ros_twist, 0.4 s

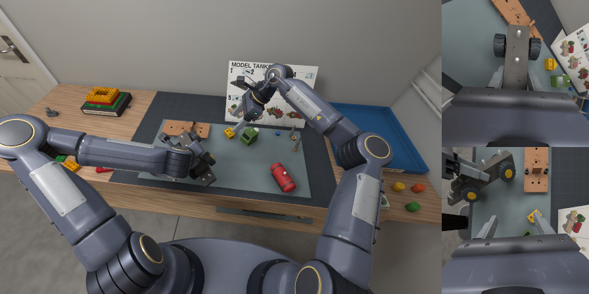R 570 19 992, -8 54 -84, 99 11 -3, 78. L 454 170 924, 68 6 -73, 54 -72 44, 46. Base. Camera 49 10 1501, 61 8 -79, 12 -99 0

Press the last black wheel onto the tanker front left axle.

right_twist: {linear: {x: 0.081, y: -0.129, z: -0.066}, angular: {x: -0.15, y: -0.06, z: 0.17}}
right_gripper: {position: 0.078}
left_twist: {linear: {x: 0.045, y: -0.204, z: -0.050}, angular: {x: 0.61, y: 0.33, z: 0.28}}
left_gripper: {position: 0.036}
cmd_vel: {linear: {x: 0.000, y: 0.000}, angular: {z: 0.000}}
